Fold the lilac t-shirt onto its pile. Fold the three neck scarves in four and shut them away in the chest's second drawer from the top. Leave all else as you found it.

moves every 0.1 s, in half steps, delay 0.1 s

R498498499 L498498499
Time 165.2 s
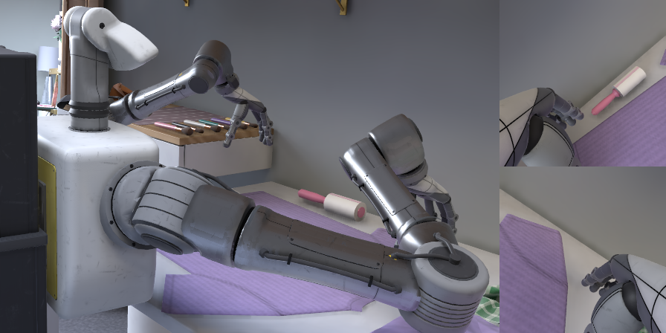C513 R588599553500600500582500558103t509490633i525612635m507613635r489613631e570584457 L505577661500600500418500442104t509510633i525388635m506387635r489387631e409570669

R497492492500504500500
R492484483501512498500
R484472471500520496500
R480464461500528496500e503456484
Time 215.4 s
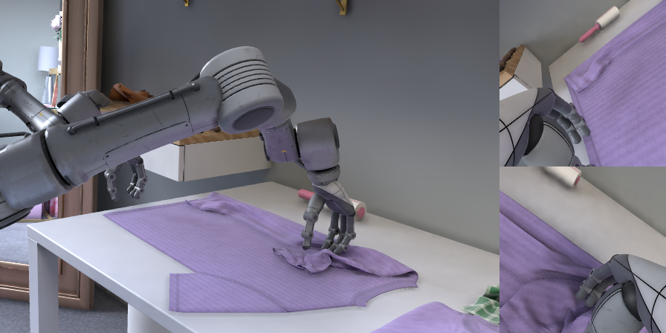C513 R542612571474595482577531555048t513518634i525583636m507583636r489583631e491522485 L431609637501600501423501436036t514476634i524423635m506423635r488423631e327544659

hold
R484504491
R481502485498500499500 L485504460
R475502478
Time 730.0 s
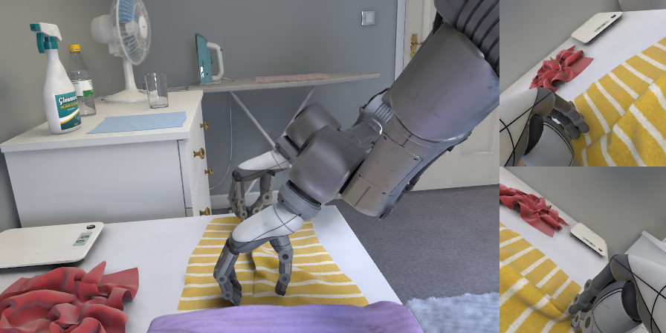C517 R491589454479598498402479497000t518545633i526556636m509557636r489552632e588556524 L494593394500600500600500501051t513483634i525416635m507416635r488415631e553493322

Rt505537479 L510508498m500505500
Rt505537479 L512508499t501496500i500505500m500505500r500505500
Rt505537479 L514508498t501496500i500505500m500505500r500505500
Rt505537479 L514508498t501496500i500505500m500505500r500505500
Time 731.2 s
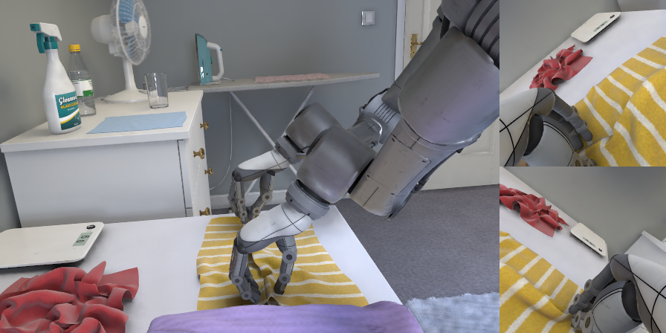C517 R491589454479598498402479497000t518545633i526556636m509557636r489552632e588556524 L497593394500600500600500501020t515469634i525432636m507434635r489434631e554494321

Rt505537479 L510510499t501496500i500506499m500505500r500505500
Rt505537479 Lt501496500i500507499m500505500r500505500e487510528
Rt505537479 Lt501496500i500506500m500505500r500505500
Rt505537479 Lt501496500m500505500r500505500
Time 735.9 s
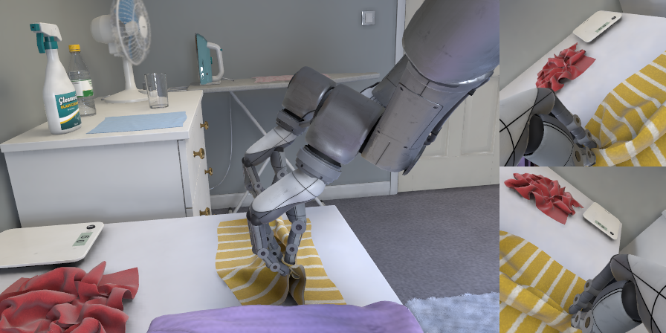C517 R502580454508600499400508497000t518545633i526556636m509557636r489552632e581551524 L504582393508600501600492504000t517459635i525446636m507446637r489448632e554482319

R516518498t505537479 L518524499498500499500t506457476
R516518498500500498500t505537479 L521524501t506457476e487522528
R516518498t505537479 L521524501500500498500t506457476e488522526
R518518497t505537479 L518524499500500498500t506457476e489522523
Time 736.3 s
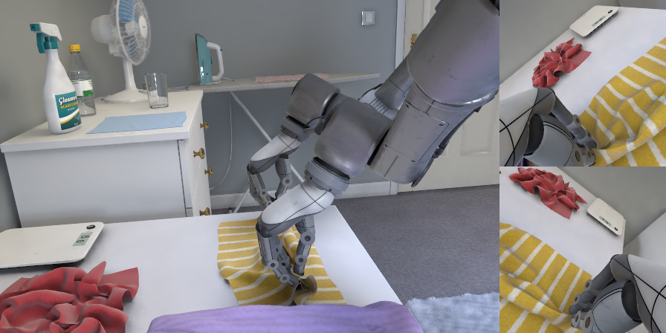C517 R505584454509600499400509497000t518545633i526556636m509557636r489552632e583552525 L508586393509600500600491504000t517459635i525446636m507446637r489448632e554486319

R518518497t505537479 L518524499t506457476
R514518498501500498500t505537479 L520522499500500498500t506457476
R512516499t505537479 L518520499t506457476
R510512498t505537479 L512516499t506457476
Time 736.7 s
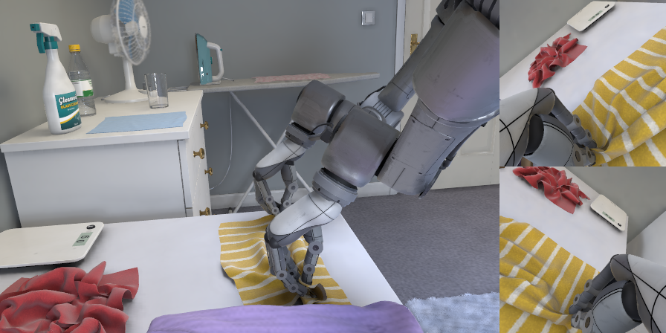C517 R508588453511599500401511497000t518545633i526556636m509557636r489552632e586554525 L511591393510600501599490504000t517459635i525446636m507446637r489448632e555490319

R508506498t505537479 Lt506457477
Rt505537479 Lt506457477
Rt505537479 Lt506457476
Rt505537479 Lt506457476
Rt505537479 Lt506457476
Rt505537479 Lt506457477
Rt505537479 Lt505463482i494520490m498512493r500498500
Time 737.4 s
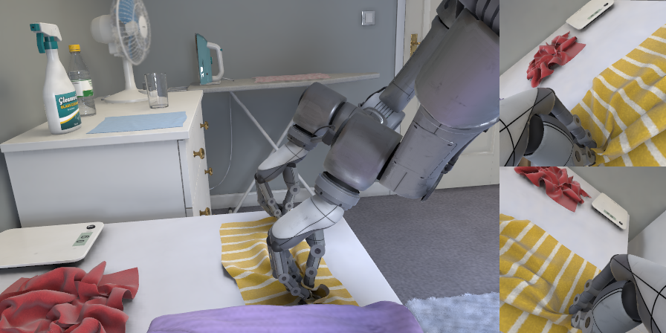C517 R509588453511599500401511497000t518545633i526556636m509557636r489552632e586555525 L511591393510600501599490504000t517459635i525446636m507446637r489448632e555490319

Rt505537479 Lt502482492i498504497m499501496r500492500
Rt505537479 Lt499501499i500489501m501489500r500490499
Rt505537479 Lt499507500i500488500m502488500r500487500
Rt505537479 Lt498511501i499491499m501490499r500492500
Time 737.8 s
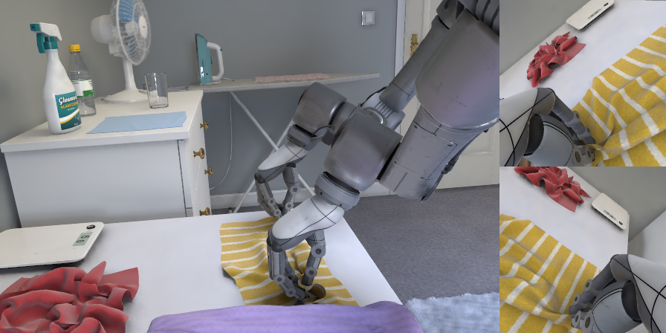C517 R509588453511599500401511497000t518545633i526556636m509557636r489552632e586555525 L511591393510600501599490504002t517457633i525439636m506439636r488440631e555490319

Rt505537479 L506504500t499507501i499496499m500496499
Rt505537479
Rt505537479 Li500501500m500501500
Rt505537479 Lt500499500
Rt505537479
Rt505537479
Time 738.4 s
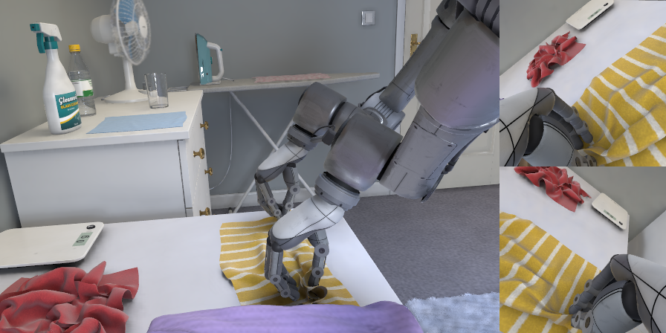C517 R509588453511599500401511497000t518545633i526556636m509557636r489552632e586555525 L511592393510600501599490504015t516465634i525434635m507433635r488433631e555490319

Rt505537479
Rt505537479
Rt505537479
Rt505537479
Rt505537479
Rt505537479
Rt505537479
Rt505537479
Rt505537479 L506502499
Rt505537479 L506500499
Rt505537479 L504498501
Rt505537479 L504498501
Rt505537479
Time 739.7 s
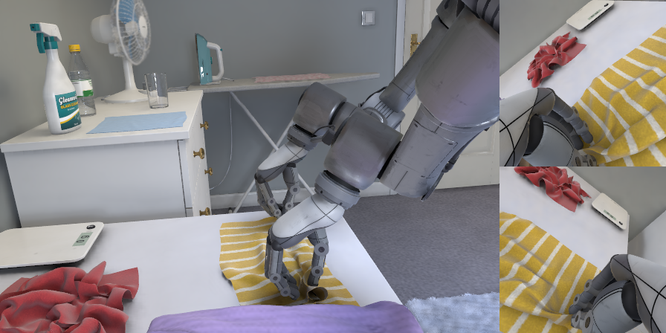C517 R509588453511599500401511497000t518545633i526556636m509557636r489552632e586555525 L511591393510600501599490504015t516465634i525434635m507433635r488433631e555490319

Rt505537479
Rt505537479
Rt505537479
Rt505537479 Lt500499500r500501500
Rt505537479 Lt501496500i500503500m500503500r500504500
Rt505537479 L504504499t501495500i500504500m500504500r500505500
Rt505537479 Lt501495500i500504500m500504500r500505500
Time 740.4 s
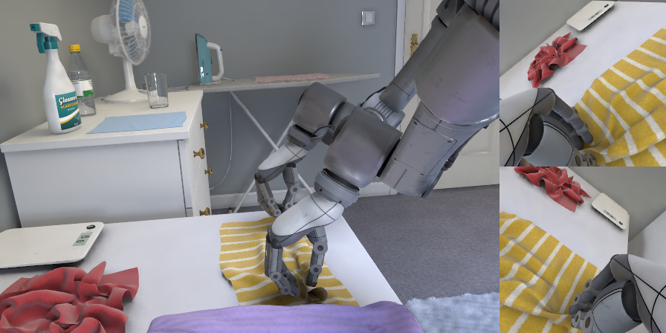C517 R509588453511599500401511497000t518545633i526556636m509557636r489552632e586555525 L511590393510600501599490504011t516463634i525435635m507435635r488436632e555490319

Rt505537479 Lt501496500i500505500m500504500r500505500
Rt505537479 Lt501496500i500505500m500504500r500505500
Rt505537479 Lt501496500i500505500m500504500r500506500
Rt505537479 Lt501496500i500505500m500505500r500506500
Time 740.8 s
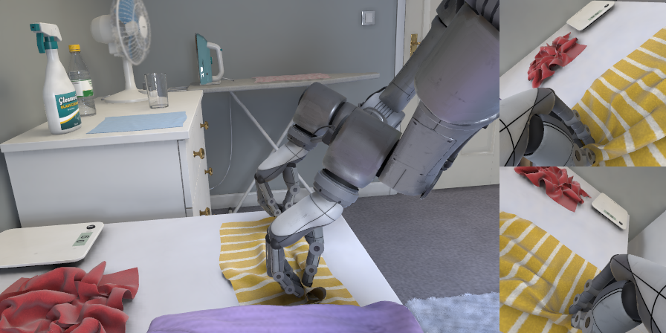C517 R509588453511599500401511497000t518545633i526556636m509557636r489552632e586555525 L511590393510600501599490504001t517458634i525441636m507440635r488442632e555490319

Rt505537479 Lt501495500i500506500m500505500r500505500
Rt505537479 Lt501493500i500507499m500506500
Rt505537479 Lt501497499m500506499
Rt505537479 Lt502484495i497510497m499505498
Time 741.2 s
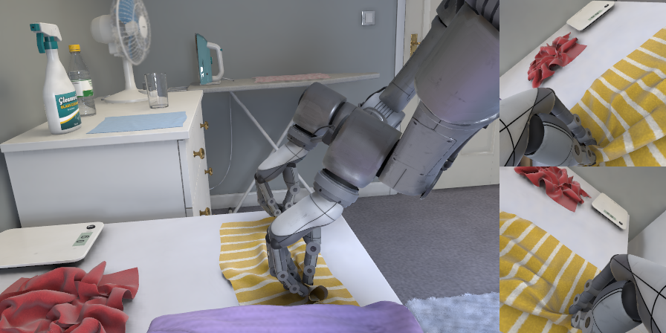C517 R509588453511599500401511497000t518545633i526556636m509557636r489552632e586555525 L511590393510600501599490504000t517459637i526444636m507443637r488448632e555490319

Rt505537479 Lt504466486i495517492m499510494
Rt505537479 Lt507452476i493524488m498514492
Rt505537479 Lt507452474i494528486m499514492
Rt505537479 Lt507454475
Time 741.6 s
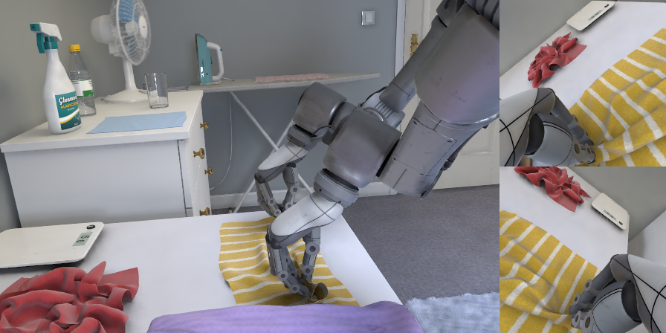C517 R509588453511599500401511497000t518545633i526556636m509557636r489552632e586555525 L511590393510600501599490504000t517456636i523443636m509446636r488448632e555490319

Rt505537479 Lt507454474
Rt505537479 L504504499t506455475i492526487
Rt505537479 Lt506455475
Rt505537479 Lt506456475
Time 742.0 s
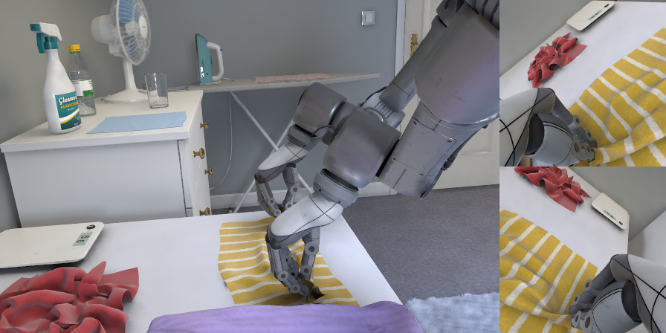C517 R509588453511599500401511497000t518545633i526556636m509557636r489552632e586555525 L511590393510600501599490504000t518454635i526445636m502448635r488449631e555490319

Rt505537479 Lt506456475
Rt505537479 Lt506456475
Rt505537479 Lt506456475
Rt505537479 Lt506456475
Rt505537479 Lt506456475
Rt505537479 Lt506456475
R502500500t505537479 L504500499t506456475
R500494500t505537479 L502494500t506456475
R496488499500500502500t505537479 L500488500t506456475
R494482500t505537479 L498482500498500500500t506456475
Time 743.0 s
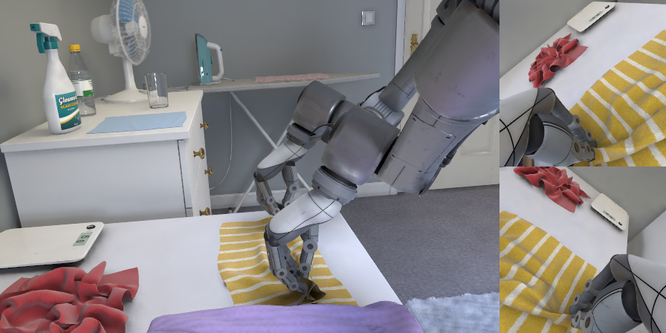C517 R508587453511599500401510497000t518545633i526556636m509557636r489552632e586554525 L510589393510600501599490504000t518454635i526445636m502448635r488449631e555489319

R494480500500498502500t505537479 L496480501499500502500t506456475
R492480500501498504500t505537479 L496480501t506456475
R492478500501500504500t505537479 L496478501499500502500t506456475e485484522
R492478500t505537479 L496478501t506456475e484484525
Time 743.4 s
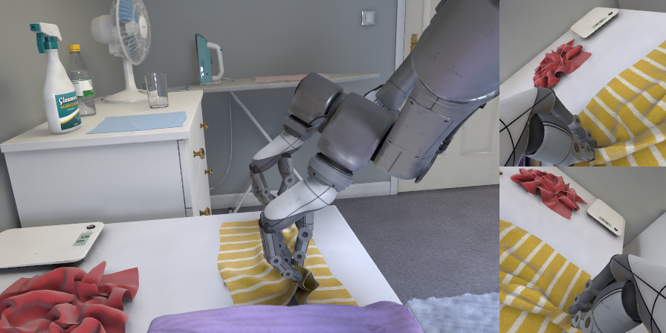C517 R506582453508600500400508496000t518545633i526556636m509557636r489552632e584553525 L508584394508600501600492504000t518454635i526445636m502448635r488449631e555485318

R494480500500500502500t505537479e459478486 L498480500498500500500t506456475
R494480500t505537479 L496480501499500502500t506456475
R492480500500500502500t505537479 L496478501t506456475
R492480500501500504500t505537479 L498478500499500502500t506456475
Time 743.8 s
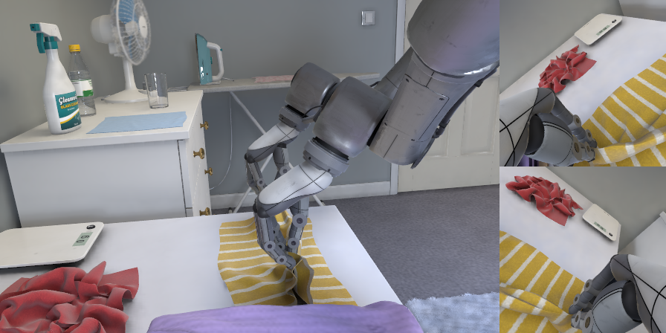C517 R503577454507600499400507497000t518545633i526556636m509557636r489552632e581550525 L506578394506600501600494504000t518454635i526445636m502448635r488449631e554481319

R494484501t505537479 L498482500t506456475
R498488500t505537479 L500490500t506456475
R500492498t505537479 L502496500t506456475
R501498498t505537479 Lt506456475
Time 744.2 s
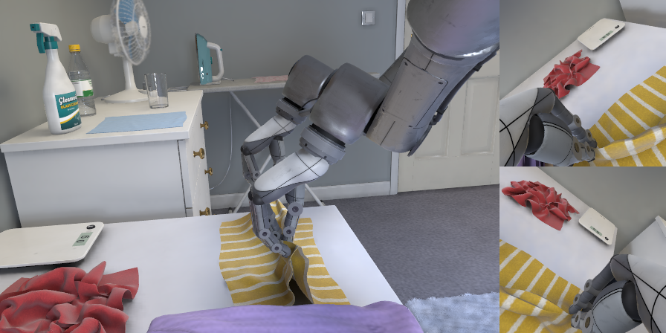C517 R501574454506600500400506497000t518545633i526556636m509557636r489552632e579549525 L505574394505600501600495504000t518454635i526445636m502448635r488449631e554478318

Rt505537479 Lt506456475
Rt505537479 Lt506456475
Rt505537479 Lt506456475
R506498499t505537479 L506502500t506456475
R508492498500500502500t505537479 L508496500499502502500t506456475
R510486498t505537479 L510486499t506456475
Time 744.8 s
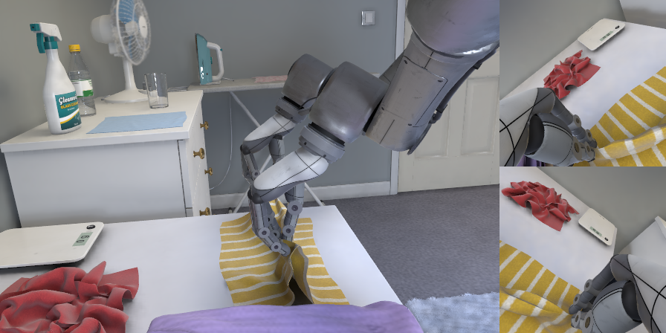C517 R501573454506600500400506497000t518545633i526556636m509557636r489552632e578549525 L505573394505600501600495504000t518454635i526445636m502448635r488449631e554477318

R514480498501500504500t505537479 L514480498499500502500t506456475
R518474497499500504500t505537479 L516476500499500502500t506456475
R518472497t505537479 L515474500499502502500t506456475e491488515
R516472498501502504500t505537479 L515474500499502502500t506456475
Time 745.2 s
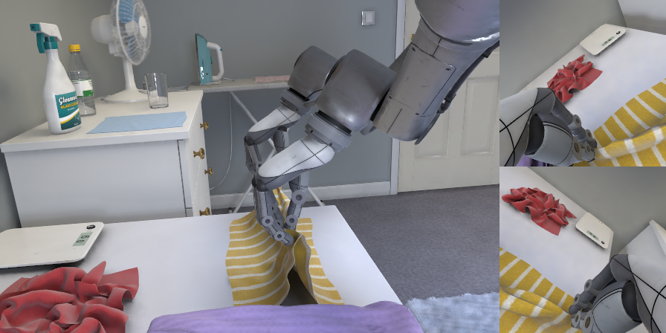C517 R503569454503600499400503497000t518545633i526556636m509557636r489552632e579549525 L506568394503600500600497503000t518454635i526445636m502448635r488449631e555475316

R516472498t505537479 L514476498499500502500t506456475
R518472497500500502500t505537479 L514476498499500502500t506456475
R518472497501500504500t505537479 L516474500499502502500t506456475
R518474497t505537479 L516476500499502502500t506456475
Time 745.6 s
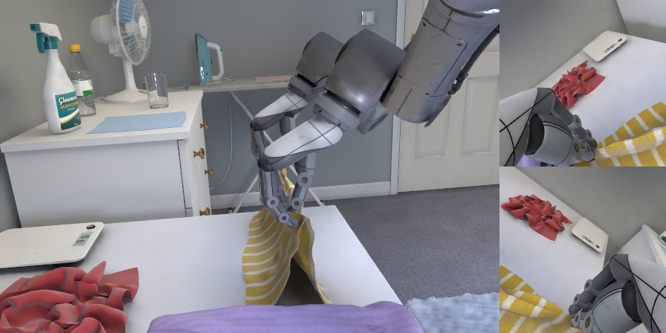C517 R506562454500600499400500498000t518545633i526556636m509557636r489552632e578548525 L508562394500600500600500503000t518454635i526445636m502448635r488449631e556470315

R518472497500500502500t505537479 L516476500499502502500t506456475
R518472497501502504500t505537479 L516474500499500504500t506456475e493490514
R518472497t505537479e470484489 L516474500t506456475
R518472497500500502500t505537479 L516476500499502502500t506456475
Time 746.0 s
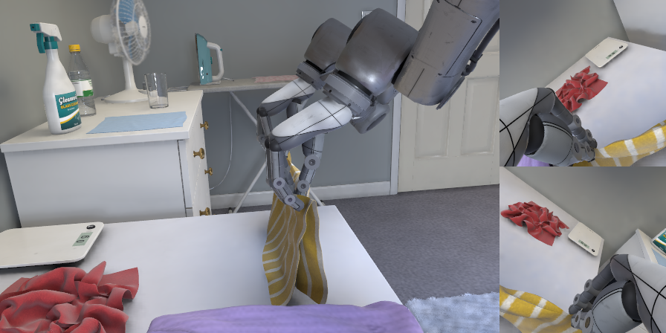C517 R509555454498600499400498499000t518545633i526556636m509557636r489552632e577548524 L510555393497600500600503502000t518454635i526445636m502448635r488449631e558466313

R518472497501500504500t505537479 L517476502499502502500t506456475
R518476497t505537479 L516480500499500502500t506456475
R514480497502500501500t505537479 L512484499t506456475
R510488498t505537479 L509492502498502500500t506456475
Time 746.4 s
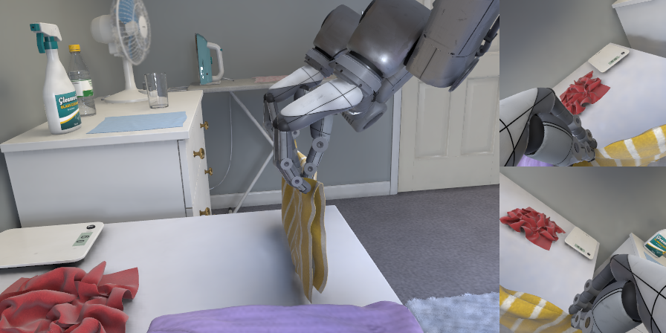C517 R513549454495600499400495500000t518545633i526556636m509557636r489552632e575546524 L513549393495600500600505501000t518454635i526445636m502448635r488449631e559463312

Rt505537479 L507498502t506456475
Rt505537479 Lt506456475
Rt505537479 Lt506456475
Rt505537479 Lt506456475
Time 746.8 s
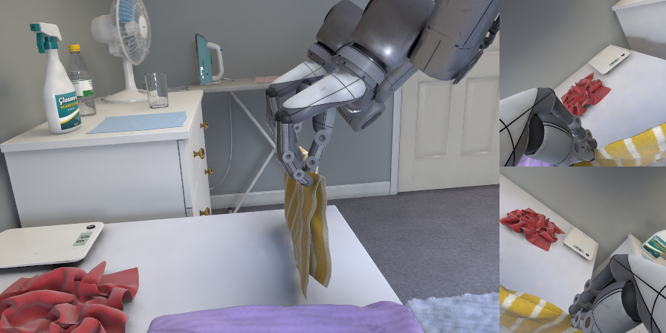C517 R513547454495600499400495500000t518545633i526556636m509557636r489552632e574546523 L513547393495600500600505500000t518454635i526445636m502448634r488449631e560461312

Rt505537479 Lt506456475
Rt505537479 Lt506456475
R505500495t505537479 L505504503t506456475
Rt505537479 Lt506456475
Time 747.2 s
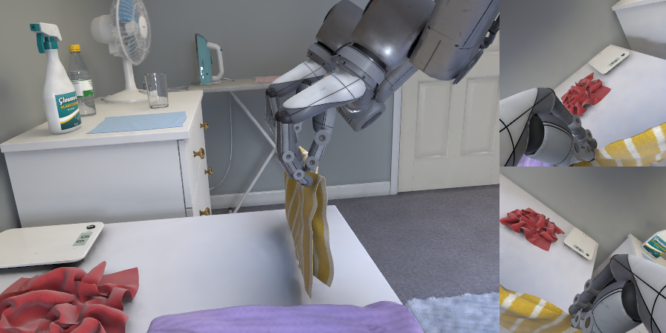C517 R513547454495600499400495500000t518545633i526556636m509557636r489552632e574546523 L513547393495600500600505500000t518454635i526445636m502448634r488449631e560461312

Rt505537479 Lt506456475
Rt505537479 Lt506456475
Rt505537479 Lt506456475
Rt505537479 Lt506456475
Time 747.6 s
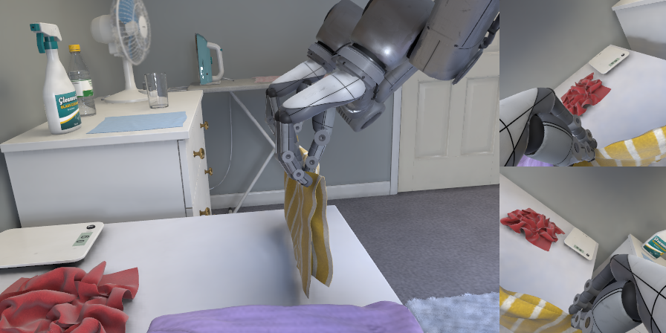C517 R513547453495600499400495500000t518545633i526556636m509557636r489552632e573546523 L513547393495600500600505500000t518454635i526445636m502448634r488449631e560461312

Rt505537479 Lt506456475
Rt505537479 Lt506456475
Rt505537479 Lt506456475
Rt505537479 Lt506456475
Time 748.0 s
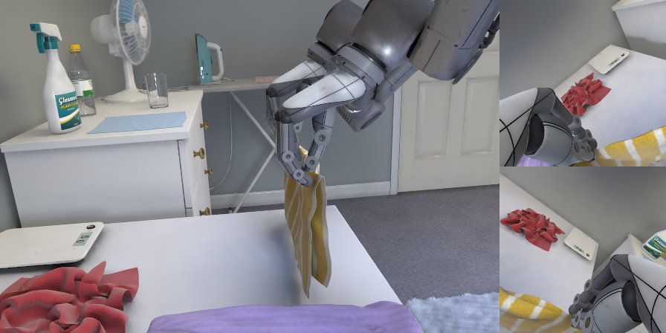C517 R513547453495600499400495500000t518545633i526556636m509557636r489552632e573546523 L513547393495600500600505500000t518454635i526445636m502448634r488449631e560461312

R500504502t505537479 L502508500t506456475
R493508506t505537479 L497512497t506456475
R487514505t505537479 L488518495t506456475
R483520504500500500500t505537479 L483524496500500498500t506456475
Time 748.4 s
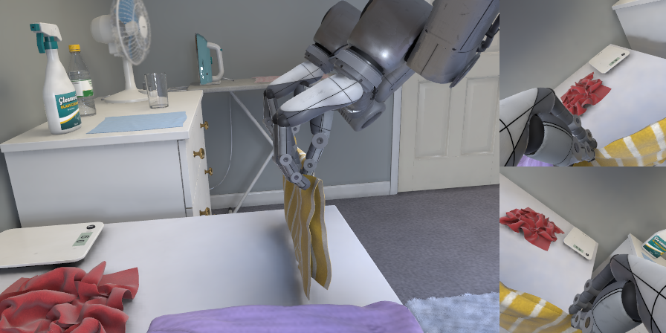C517 R511549455495600499400495500000t518545633i526556636m509557636r489552632e574546524 L511549393495600500600505500000t518454635i526445636m502448634r488449631e560463311

R478522502500500498500t505537479 L479526497499500496500t506456475
R477524500501500496500t505537479 L479526499499500496500t506456475e478514528
R479524497501500496500t505537479 L480526501499500496500t506456475e477518531
R477522498500500498500t505537479 L479524499499498496500t506456475e477524531
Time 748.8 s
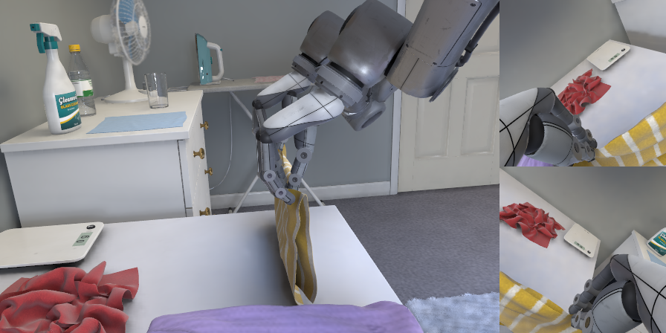C517 R506553455498600499400498500000t518545633i526556636m509557636r489552632e574545525 L506554392497600500600503500000t518454635i526445636m502448635r488449631e559464313

R477522500500500498500t505537479 L479524499t506456475e477526531
R479524499501500496500t505537479 L480526501499500496500t506456475
R479526497t505537479 L480528501t506456475
R479524497500500498500t505537479 L479528499501500496500t506456475
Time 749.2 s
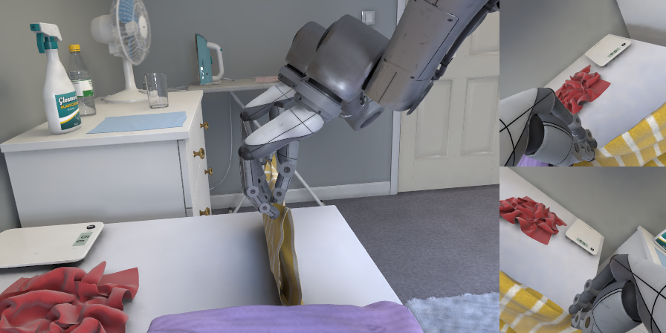C517 R501558455501600499400501500000t518545633i526556636m509557636r489552632e574545524 L501559392501600500600499501000t518454635i526445636m502448635r488449631e557466315

R481524499499500496500t505537479 L482528501501500496500t506456475
R481526499501500496500t505537479 L484528500499500496500t506456475
R479528499501498496500t505537479 L483528498499500496500t506456475
R479526499499500496500t505537479 L481528499499500494500t506456475
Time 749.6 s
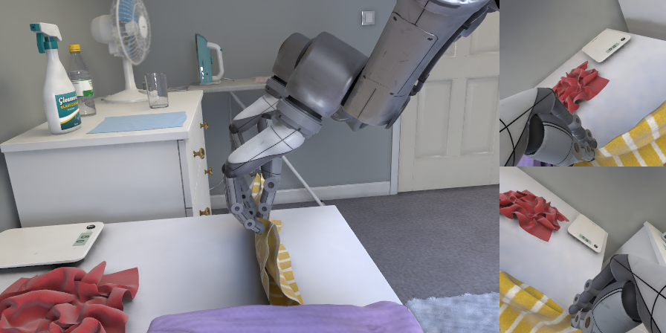C517 R495564455505600500400505500000t518545633i526556636m509557636r489552632e573545523 L495564392504600500600496500000t518454635i526445636m502448635r488449631e555469317

R479526499499500496500t505537479 L482528501499500494500t506456475
R481526499t505537479 L484528500499500496500t506456475
R481526499501500498500t505537479 L483528498499500496500t506456475
R479526499501500496500t505537479 L483530498499500496500t506456475e474532550
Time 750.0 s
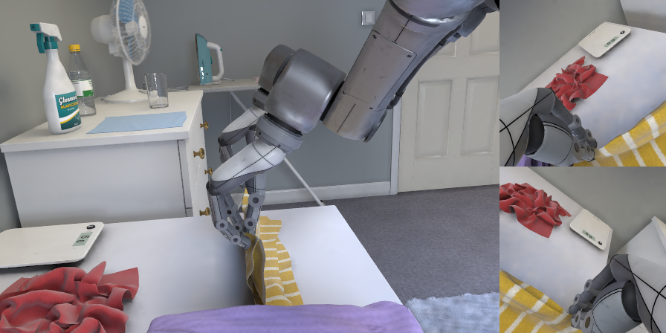C517 R490570455508600499400508500000t518545633i526556636m509557636r489552632e572545521 L490570392508600500600492500000t518454635i526445636m502448635r488449631e553472320

R479524497499500496500t505537479 L481530499499500496500t506456475e470530553
R479524499499500496500t505537479 L481528499499500494500t506456475
R479526499501500496500t505537479 L481526499499500494500t506456475
R477524500501500496500t505537479 L481528499499500494500t506456475
